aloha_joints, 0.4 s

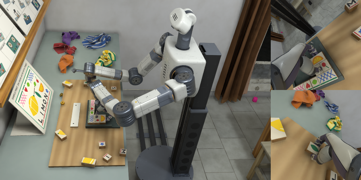R joints 31 4 -8 77 -31 -108 85, 584 -316 830, 0 1 -100, -1 -100 -1, 30, tips 15 26 124, 23 71 125, 6 71 124, -10 40 61, -21 40 55. L joints 73 23 -92 89 90 -88 -115, 483 73 862, 33 0 -94, 94 -1 33, 49, tips 15 -15 125, 24 -79 125, 7 -79 125, -10 -40 65, -22 -40 59. Torso joints 729. Base. Camera 471 1316 2029, -11 -79 -61, -99 8 7
[1.276, 0.406, -1.607, 1.551, 1.579, -1.541, -2.006, 0.51, 0.015, -0.015, 0.125, 0.024, -0.079, 0.125, 0.007, -0.079, 0.125, -0.010, -0.040, 0.065, -0.022, -0.040, 0.059, 0.539, 0.071, -0.131, 1.349, -0.540, -1.890, 1.482, 0.31, 0.015, 0.026, 0.124, 0.023, 0.071, 0.125, 0.006, 0.071, 0.124, -0.010, 0.040, 0.061, -0.021, 0.040, 0.055, 0.729, 0.000, 0.000, 0.000]

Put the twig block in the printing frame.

[1.278, 0.406, -1.605, 1.553, 1.579, -1.543, -2.004, 0.52, 0.015, -0.013, 0.125, 0.024, -0.080, 0.125, 0.006, -0.079, 0.125, -0.010, -0.040, 0.066, -0.021, -0.039, 0.059, 0.539, 0.071, -0.131, 1.351, -0.540, -1.893, 1.480, 0.16, 0.016, 0.038, 0.121, 0.023, 0.064, 0.124, 0.006, 0.064, 0.123, -0.010, 0.041, 0.057, -0.021, 0.042, 0.052, 0.729, 0.000, 0.000, 0.000]
